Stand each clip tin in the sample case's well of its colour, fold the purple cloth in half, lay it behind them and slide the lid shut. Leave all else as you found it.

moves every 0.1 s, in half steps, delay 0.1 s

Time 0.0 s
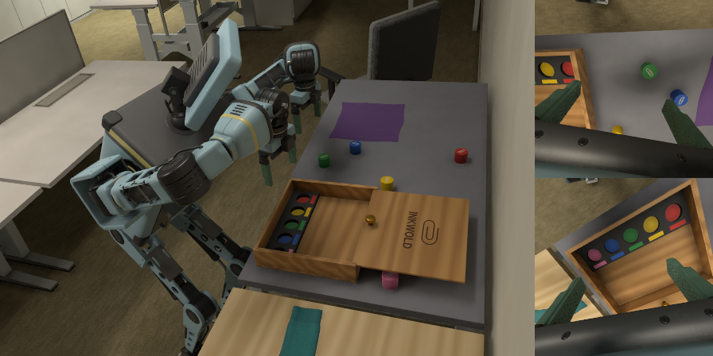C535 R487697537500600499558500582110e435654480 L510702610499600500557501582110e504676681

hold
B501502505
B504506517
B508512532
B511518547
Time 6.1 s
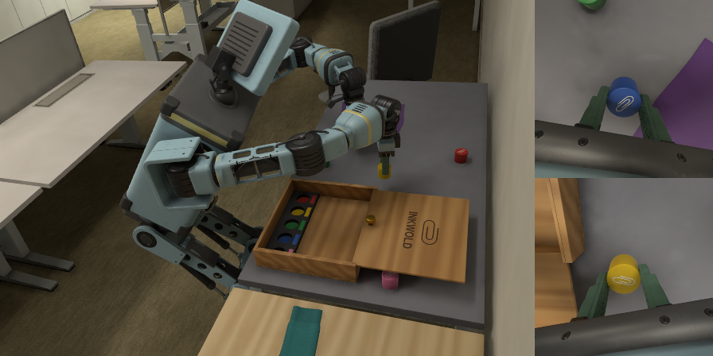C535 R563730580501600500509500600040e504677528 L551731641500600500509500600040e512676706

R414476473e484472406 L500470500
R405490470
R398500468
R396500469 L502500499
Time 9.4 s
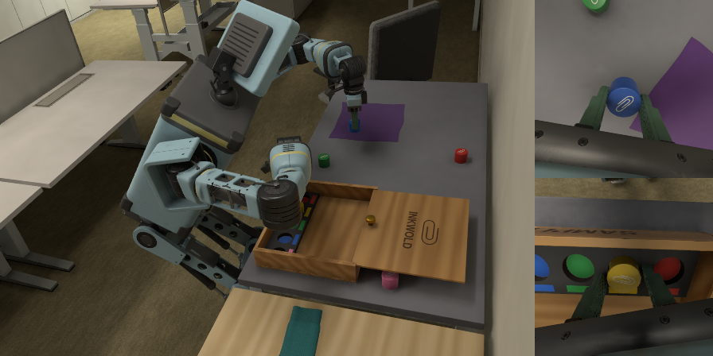C535 R493743558500600500509500600049e485678481 L552724641500600500509500600040e512673706

R500428500e489452500 Le499492498
R500436500
R498454501
R500474500
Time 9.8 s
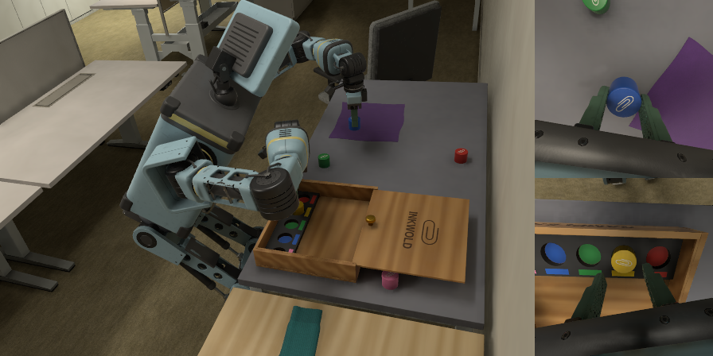C535 R493731558500600500509500600049e484671481 L552723641500600500509500600040e512672705

hold
hold
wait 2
B500499499
B502497490
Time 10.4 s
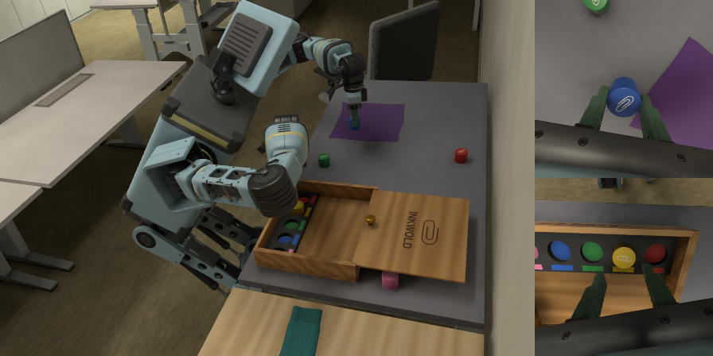C535 R493727558500600500509500600049e483669481 L552723641500600500509500600040e512672705

L499500498 B507494474
B512491457
B515487445
B516485439
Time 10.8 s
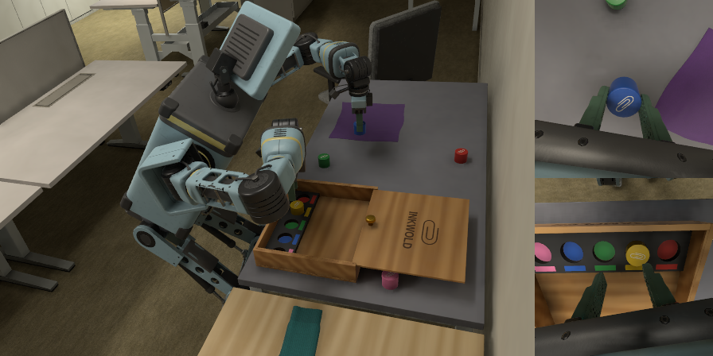C535 R492727547500600500518500598049e472669468 L558723623500600500518500598040e527672688

B516486440
B514488446
B511491458
B506494475
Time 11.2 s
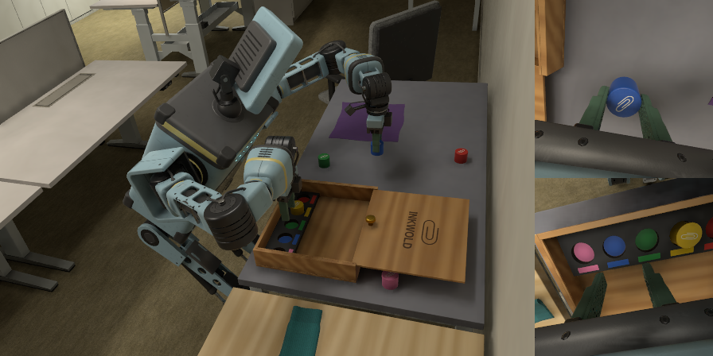C535 R487727526500600500535500594049e455669454 L565723590500600500535500594040e545672661

hold
hold
hold
hold
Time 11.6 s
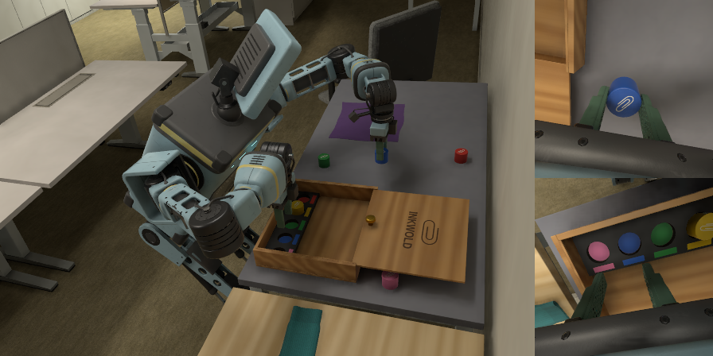C535 R485727523500600500538500593049e453669452 L565723585500600500538500593040e546672659

hold
hold
hold
R508500480 L483500489
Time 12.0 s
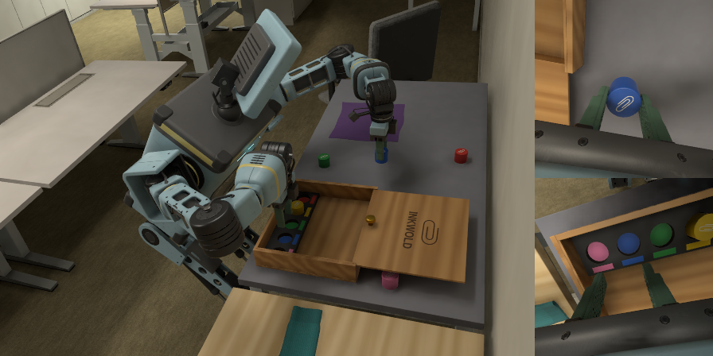C535 R485727523500600500537500593049e453669453 L565723585500600500538500593040e546672659

R519500457 L464502475
R529500432 L444504460
R538500415 L428504451
R541500407 L419504446500498500500e509486452
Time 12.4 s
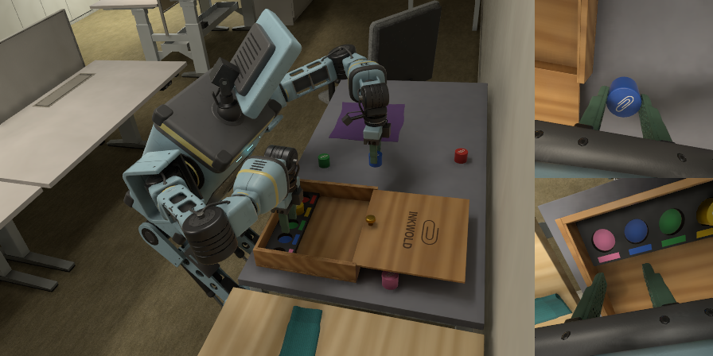C535 R489727515500600500537500593049e448672449 L558723580500600500538500593040e547671655

R541500405 L417506444e507482442
R543500404 L414506443e507482440
R545500404 L416506443
R545500404500500500500 L417504444
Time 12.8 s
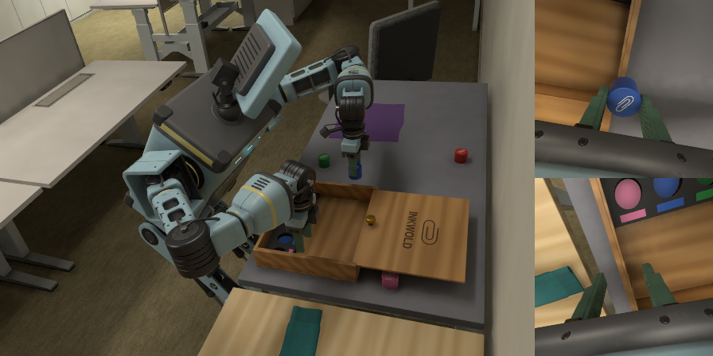C535 R500727491500600500537500593049e438676444 L537724566501600500537500593040e549667639

R543500404e488502496 L417506444501498502500
R543498404 L417506444
R545498404 L416504443498498501500e487486415
R545500406 L418504442e481482416
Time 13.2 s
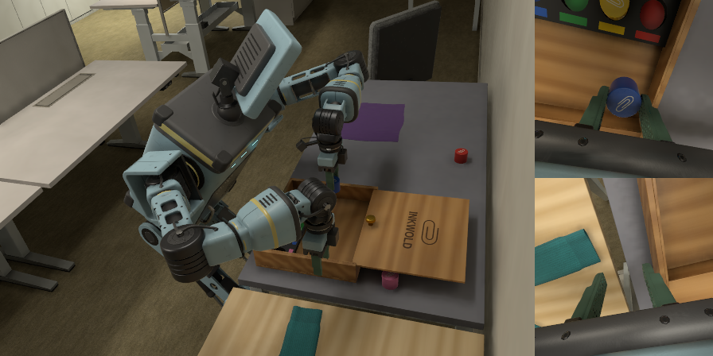C535 R510727470499600500538500593049e437677443 L519726553500600501536499593040e548665621

R545500406499500498500 L419506444
R546500408 L417506444
R543498411 L417506444500498500500
R534500429 L419506444
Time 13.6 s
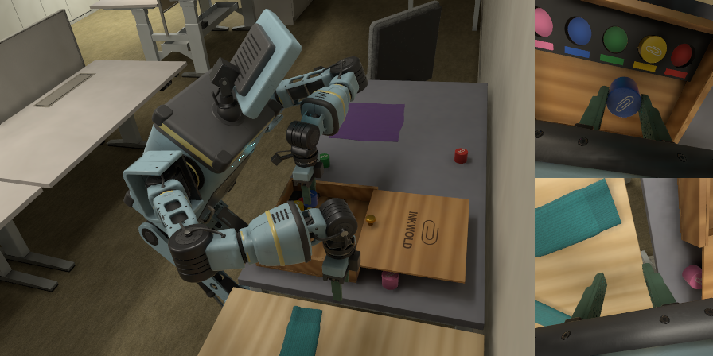C535 R519727449499600501538500593049e443678446 L501727540500600500535500594040e541663601

R525500451 L422506447e458494424
R515498476 L437518459e464500439
L455530469
R502500499 L477540483
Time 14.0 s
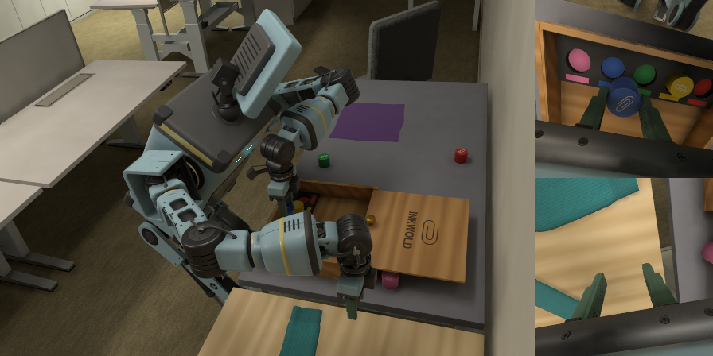C535 R524727440500600500537500593049e447678447 L485730530500600501535499594040e533664586

L491540493
L498524501
L500508500
hold
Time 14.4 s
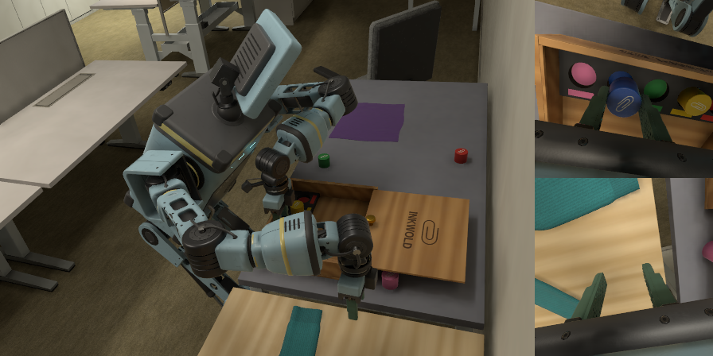C535 R524727440500600500538500593049e447678447 L483736528500600500535500594040e533667584

L500500500
hold
hold
R501500502
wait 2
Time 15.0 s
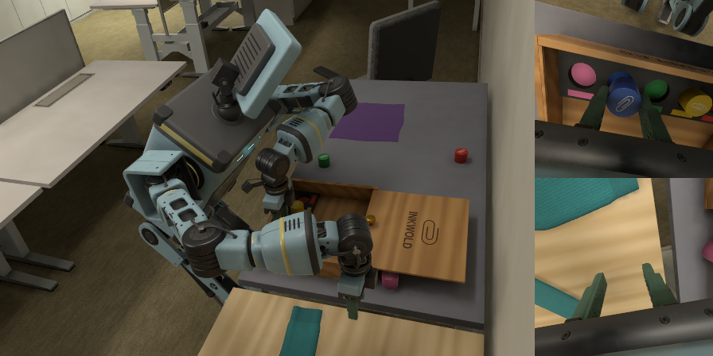C535 R524727440500600500538500593049e447678447 L483736528500600500535500594040e533667584

hold
L501514496
L503528490
L501534491
L501530496
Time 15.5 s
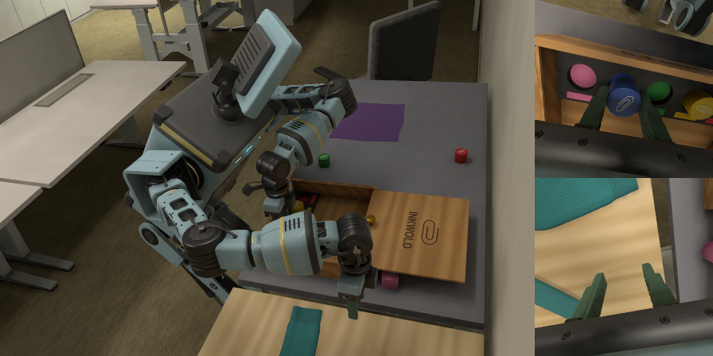C535 R524727440500600500538500593049e447678447 L483741527500600500535500594040e533670582

L500526500
L500522500
L500514500
hold
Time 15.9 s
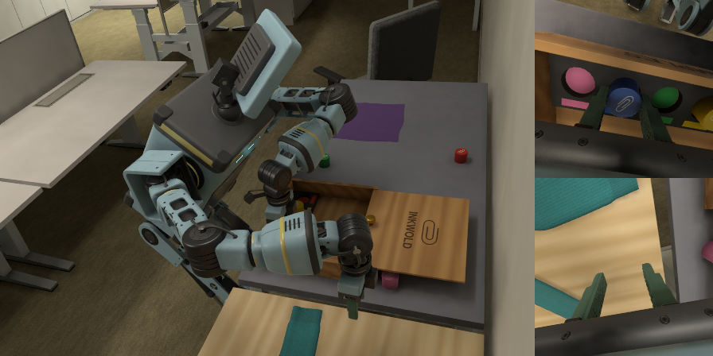C535 R524727440500600500538500593049e447678447 L483746527500600500535500594040e533672582

hold
L500500500500498500510
L500500500500498500509
L500500500500500500500
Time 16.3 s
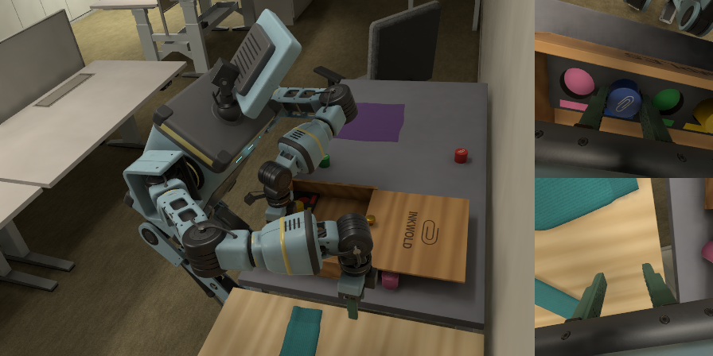C535 R524727440500600500538500593049e447678447 L483746526500600500534500594048e533672582

hold
L500496500
L500478500
L501454502e499472509
L504434501e499458515
